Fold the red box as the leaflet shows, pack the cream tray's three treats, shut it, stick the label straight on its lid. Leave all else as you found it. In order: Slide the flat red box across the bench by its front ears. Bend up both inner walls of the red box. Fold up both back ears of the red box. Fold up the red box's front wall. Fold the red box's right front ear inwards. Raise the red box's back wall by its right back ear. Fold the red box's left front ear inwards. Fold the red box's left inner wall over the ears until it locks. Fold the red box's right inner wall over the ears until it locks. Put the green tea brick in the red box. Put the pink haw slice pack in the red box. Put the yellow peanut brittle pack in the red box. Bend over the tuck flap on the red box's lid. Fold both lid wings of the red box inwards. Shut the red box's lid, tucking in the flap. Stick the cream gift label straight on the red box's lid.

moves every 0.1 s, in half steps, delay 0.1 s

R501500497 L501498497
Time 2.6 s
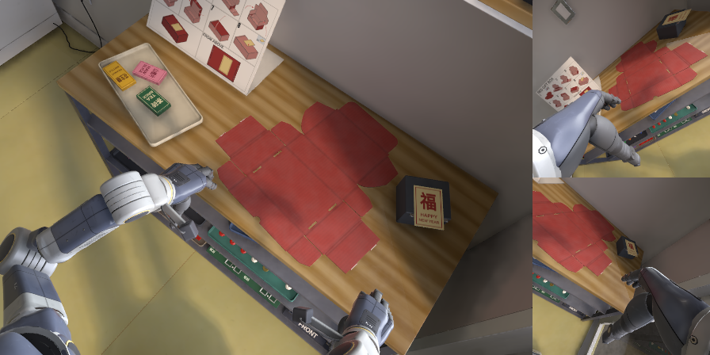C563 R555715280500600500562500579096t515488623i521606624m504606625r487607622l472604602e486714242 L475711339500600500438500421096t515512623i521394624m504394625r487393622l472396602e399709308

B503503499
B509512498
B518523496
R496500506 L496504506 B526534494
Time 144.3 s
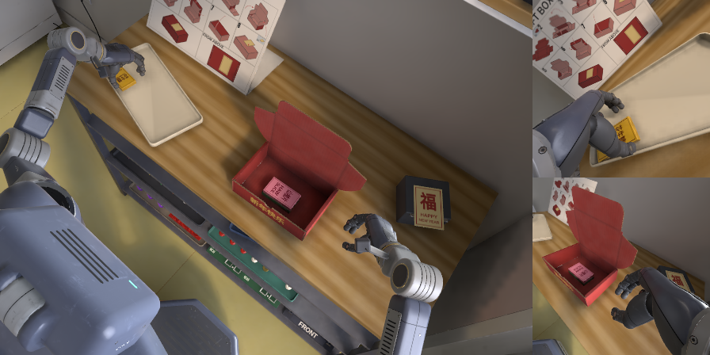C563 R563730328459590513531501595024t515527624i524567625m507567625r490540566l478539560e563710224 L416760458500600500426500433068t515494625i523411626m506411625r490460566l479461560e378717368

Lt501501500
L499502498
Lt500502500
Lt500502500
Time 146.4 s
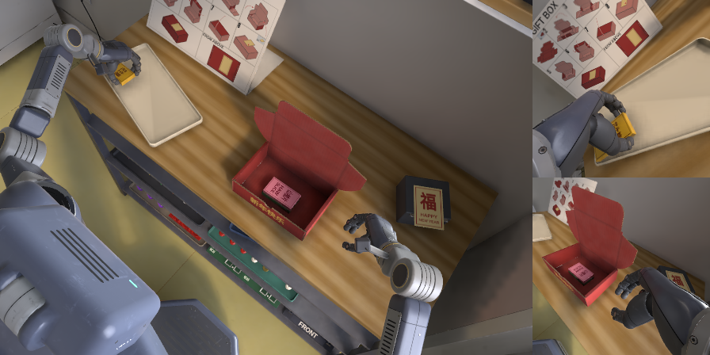C563 R563730328459590513531501595024t515527624i524567625m507567625r490540566l478539560e563710224 L415754457500600500426500433045t515485624i523424625m507425625r490460561l479460555e376715368

L559464449500496500500r500499497l500499498e488508486
L577480436500494500500e493520482
L582488430500494500500e498522486
L582490430499494498500r499499498l500499498e505520490
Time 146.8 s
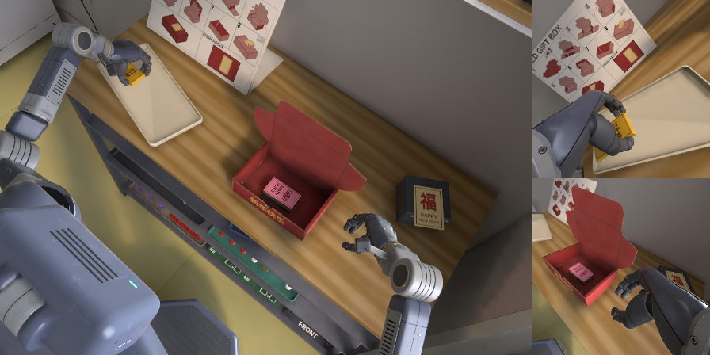C563 R563730328459590513531501595024t515527624i524567625m507567625r490540566l478539560e563710224 L427746447500600500428500431045t515485625i523424625m507425625r490459558l479459553e373716365

L582490432499494498500e510516497
L582492432500496500500e514512504
L583492431500496500500t502484498r500498499e518510508
L583490431500494500500e525508513
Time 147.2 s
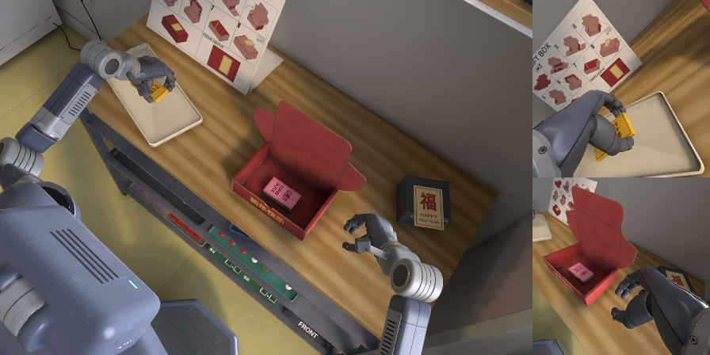C563 R563730328459590513531501595024t515527624i524567625m507567625r490540566l478539560e563710224 L445744433500600500431500428045t515485625i523424625m507425625r490458556l478458551e375720363

L580490431499494498500e530502519
L580492431497496500500
L582492432500496500500
L582492432500494500500
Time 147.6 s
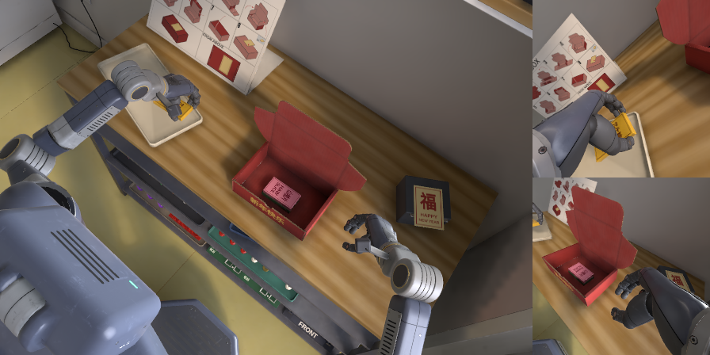C563 R563730328459590513531501595024t515527624i524567625m507567625r490540566l478539560e563710224 L464742418500600500433500425045t516485625i523424625m507425625r490457555l478458551e381721367

L580492431500494500500e557494533
L580490431500494500500e564490535
L582490432500494500500e573490532
L582492432499496498500e580488529
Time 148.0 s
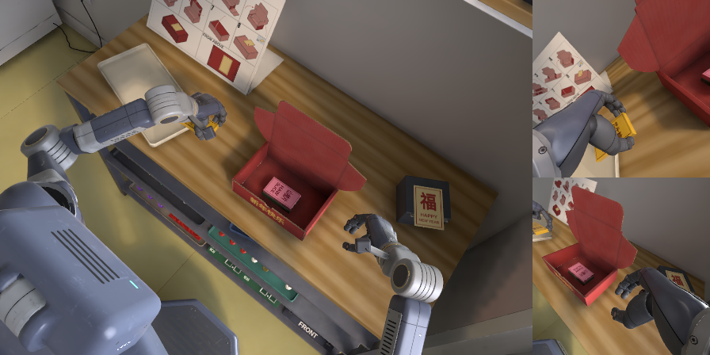C563 R563730328459590513531501595024t515527624i524567625m507567625r490540566l478539560e563710224 L482741403500600500437500423045t516485625i523424625m507425625r490457555l478458551e393721374

L582492432500496500500e586486526
L580494434500496500500e594486520
L582496432e595486513
L583496434e596486504
